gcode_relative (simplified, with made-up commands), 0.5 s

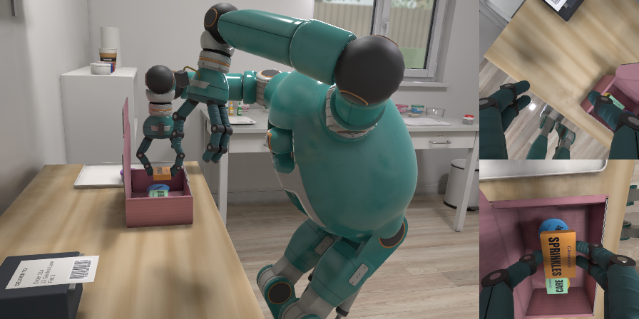R 471 -33 89, 0 1 -100, -100 10 0, 40, tips 0 -29 145, 12 28 147, -12 29 147. L 446 263 221, 25 9 -96, 50 -86 5, 81, tips 0 50 146, 12 -49 147, -12 -49 147. Base. Camera 595 982 402, -31 -91 -27, -95 31 4

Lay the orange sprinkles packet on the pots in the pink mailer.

T1 G91 G1 X8.0 Y0.5 Z-34.1 A0.0 B0.0 C0.0 S25.9
T2 G91 G1 X0.0 Y0.0 Z0.0 A0.0 B0.0 C0.0 S81.3
